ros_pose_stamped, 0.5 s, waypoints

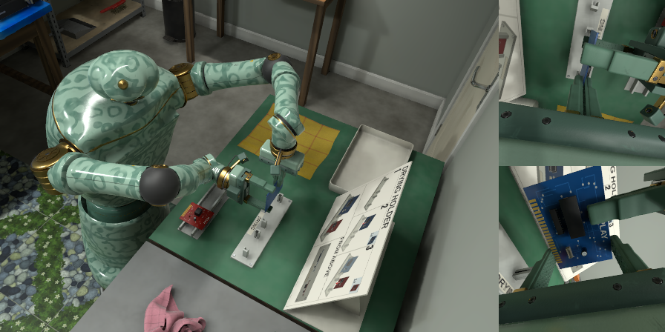R 599 83 122, 99 11 1, -1 -1 100, 81. L 595 130 153, 3 -1 -100, -99 -11 -3, 1. Base. Camera 911 -545 1042, -35 56 -75, 81 58 6
right_pose: {position: {x: 0.5988, y: 0.0835, z: 0.1218}, orientation: {x: 0.472, y: 0.523, z: 0.531, w: 0.472}}
right_gripper: {position: 0.0808}
left_pose: {position: {x: 0.5946, y: 0.1298, z: 0.1527}, orientation: {x: -0.745, y: 0.666, z: -0.015, w: 0.007}}
left_gripper: {position: 0.0010}
base: {forward: 0.0000, left: 0.0000, turn_left: 0.000}

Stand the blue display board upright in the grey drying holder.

right_pose: {position: {x: 0.5916, y: 0.0833, z: 0.1218}, orientation: {x: 0.473, y: 0.526, z: 0.527, w: 0.470}}
right_gripper: {position: 0.1020}
left_pose: {position: {x: 0.5944, y: 0.1304, z: 0.1524}, orientation: {x: -0.748, y: 0.663, z: -0.018, w: 0.009}}
left_gripper: {position: 0.0000}
base: {forward: -0.0002, left: 0.0003, turn_left: 0.000}
